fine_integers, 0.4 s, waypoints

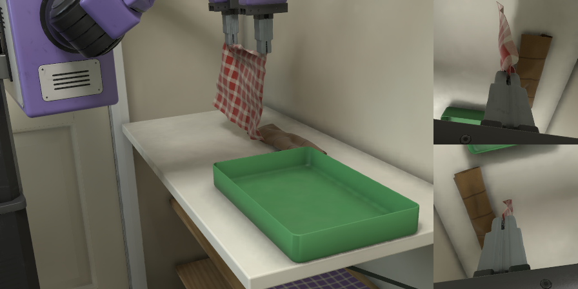R 481 -118 265, 0 1 -100, -99 14 0, 2. L 509 75 264, 0 0 -100, 99 -14 0, 3. Base. Camera -156 -1108 426, 43 85 -31, 88 -47 -5
48143,-11814,26538,-20590,23621,82,200,50854,7529,26417,23660,20591,-10,267,0,0,0

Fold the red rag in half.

48120,-11918,26524,-20619,23676,7,0,50934,7797,26361,23699,20609,76,53,6,1,0
